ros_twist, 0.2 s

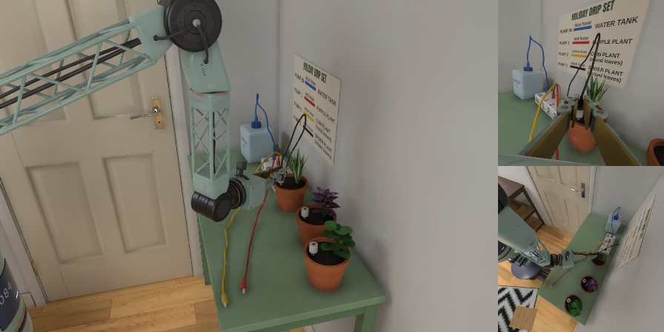R 905 318 153, 76 63 -17, 64 -77 0, 13. Camera 572 -754 776, 19 86 -47, 97 -22 -3

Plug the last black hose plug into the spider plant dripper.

twist: {linear: {x: 0.000, y: 0.000, z: 0.000}, angular: {x: 0.01, y: -0.01, z: 0.00}}
gripper: {position: 0.030}
